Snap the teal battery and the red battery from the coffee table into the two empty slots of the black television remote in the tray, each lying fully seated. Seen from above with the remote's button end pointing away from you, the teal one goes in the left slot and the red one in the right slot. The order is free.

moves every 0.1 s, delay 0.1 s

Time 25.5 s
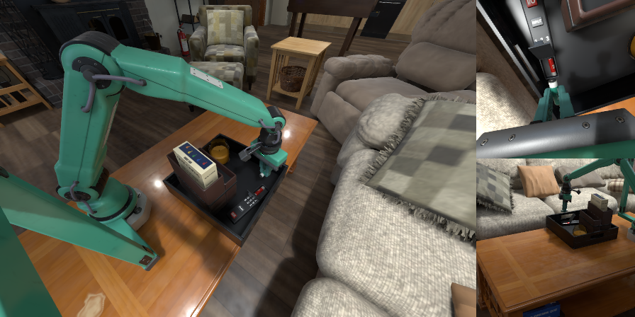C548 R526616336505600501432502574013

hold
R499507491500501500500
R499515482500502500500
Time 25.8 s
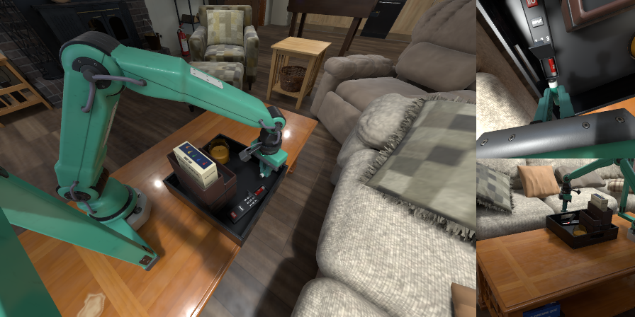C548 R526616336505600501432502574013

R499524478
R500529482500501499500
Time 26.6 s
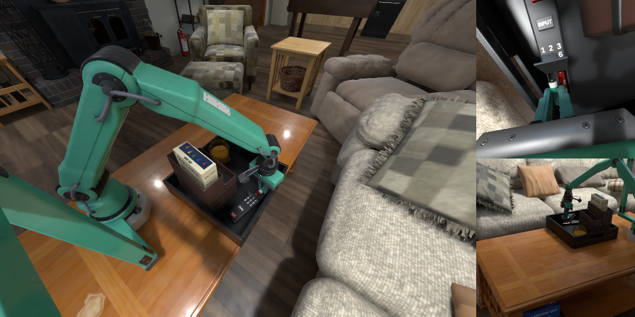C548 R525633328506600501432503573013

R500512500
R500509500500499500510
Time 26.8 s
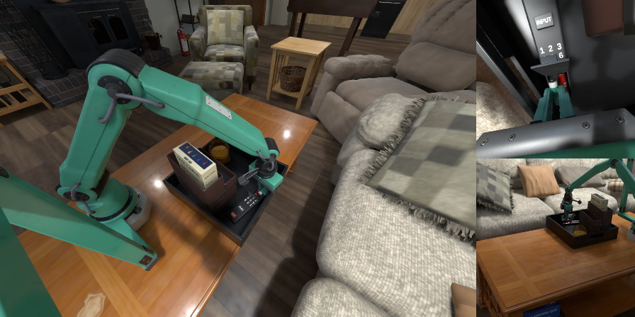C548 R525636328506600501432503573013

R500505500500499500505
hold
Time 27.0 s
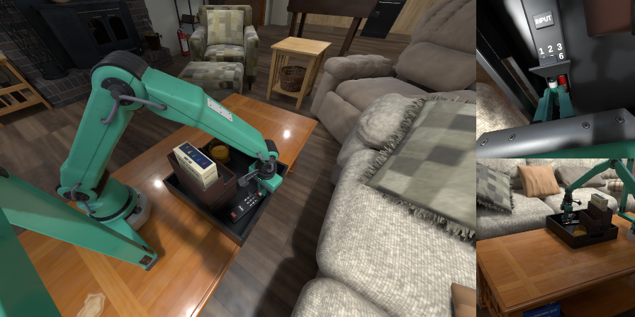C548 R525638328506600501432503573021

hold
hold
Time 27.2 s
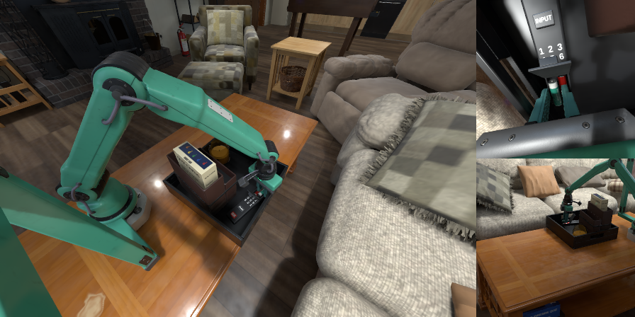C548 R525638328506600501431503573023

hold
hold
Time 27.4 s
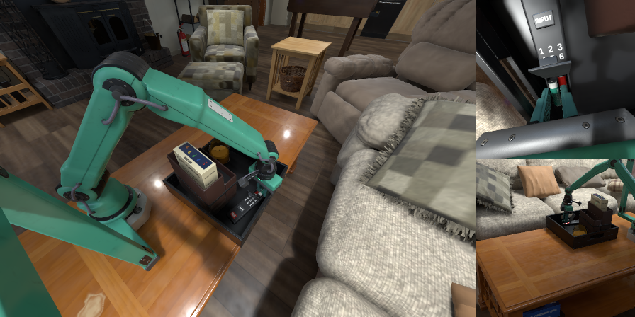C548 R525638328506600501431503573018

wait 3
R500493500500501502500
R499487500500501504500
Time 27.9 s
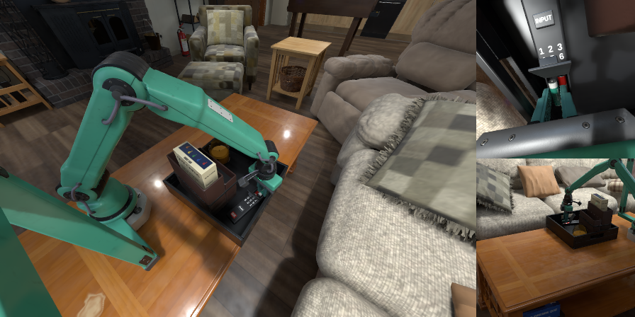C548 R525638328506600501431503573018

R499486501499500505500
R498492502499500505500
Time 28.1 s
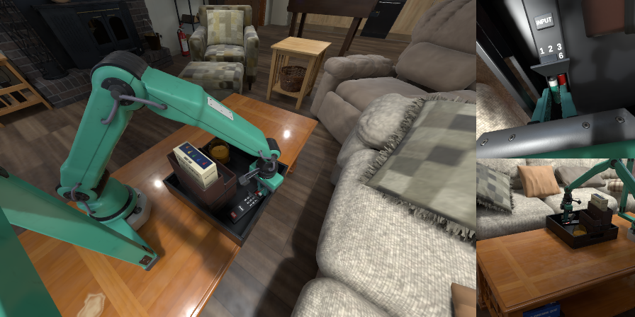C548 R525635328504600501432502573018

hold
hold
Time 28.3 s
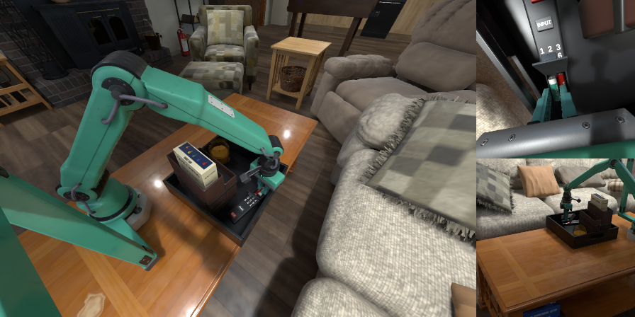C548 R525634329501600500432500573018

hold
R500500500500500500482
hold
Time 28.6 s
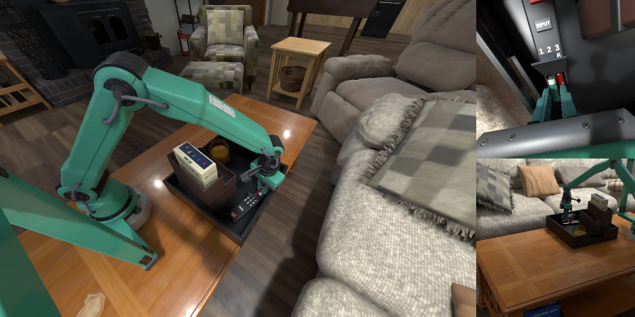C548 R525634329500600500432500573018

hold
hold
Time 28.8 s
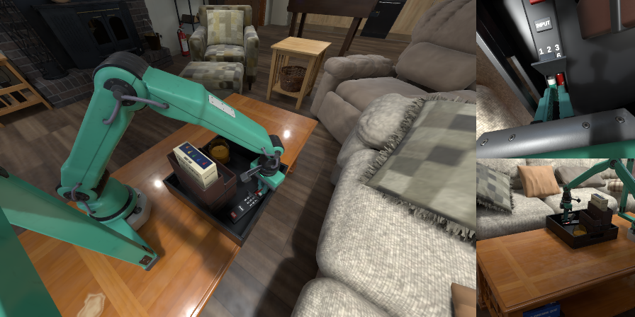C548 R525634329500600500432500573001

R500501500
R500504500
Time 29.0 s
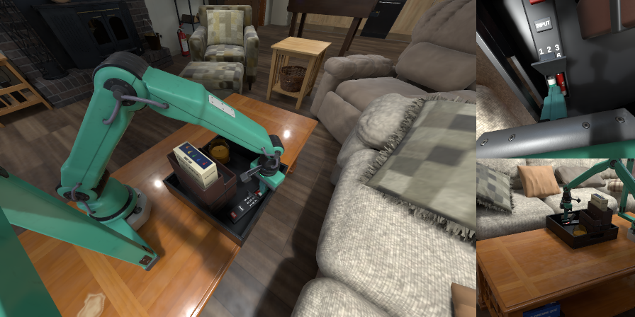C548 R525634329500600500432500573000

R499509500
R499513500
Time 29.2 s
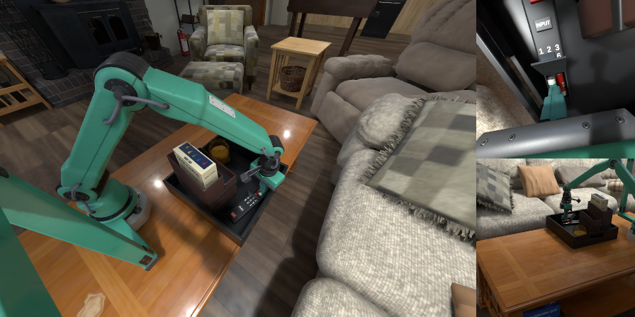C548 R525635329500600500432500573000

R498516500
R498516500
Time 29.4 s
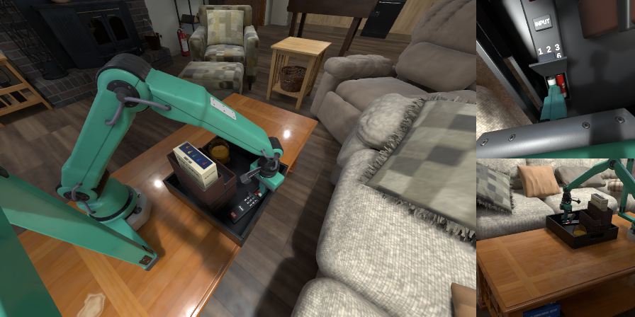C548 R525636329500600500432500573000

R498515500
R498512499
